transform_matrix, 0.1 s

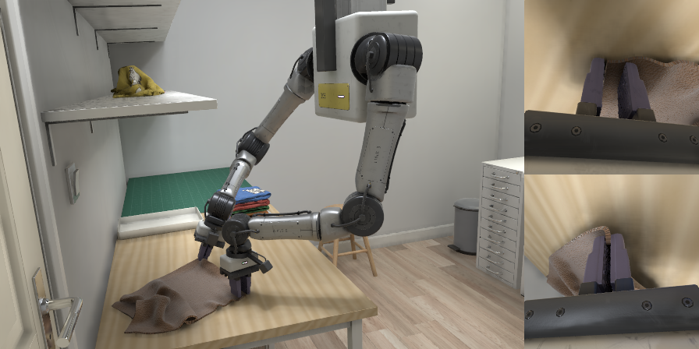R 485 -146 35, 42 -2 -91, -91 4 -42, 4. L 414 82 16, 4 1 -100, 94 35 4, 19. Base. Camera 608 1152 576, -24 -95 -22, -96 26 -6
right matrix: -0.046 -0.906 0.421 0.485 -0.999 0.042 -0.019 -0.146 -0.001 -0.422 -0.907 0.035; gripper: 0.004
left matrix: -0.349 0.936 0.039 0.414 0.937 0.348 0.014 0.082 0.000 0.042 -0.999 0.016; gripper: 0.019
base: 0.000 0.000 0.000

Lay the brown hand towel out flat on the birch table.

right matrix: -0.045 -0.905 0.423 0.486 -0.999 0.041 -0.019 -0.146 0.000 -0.424 -0.906 0.035; gripper: 0.001
left matrix: -0.349 0.936 0.050 0.417 0.937 0.348 0.018 0.082 0.000 0.053 -0.999 0.014; gripper: 0.015
